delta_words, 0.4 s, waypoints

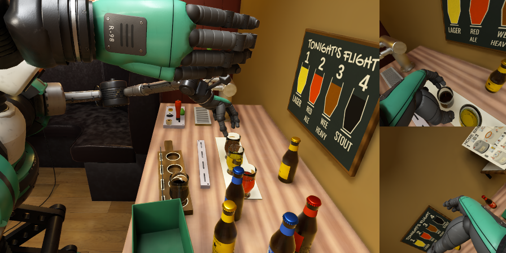R 20 21 327, 56 4 83, 83 6 -56, 96, tips 15 -12 123, 21 106 124, 4 106 125, -13 107 122, -28 104 102. L 147 372 717, 37 89 -25, -54 -1 -84, 60, tips 15 -9 125, 24 -84 126, 7 -84 125, -10 -40 66, -21 -39 60. Base. Camera 509, 1 46 89, 100 -3 0

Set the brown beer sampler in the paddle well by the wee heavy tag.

R left 1 L right 14 down 4 away 19 ccw 2 open 1t500500500i500499500m500501500r500500500l500500500 B500500500
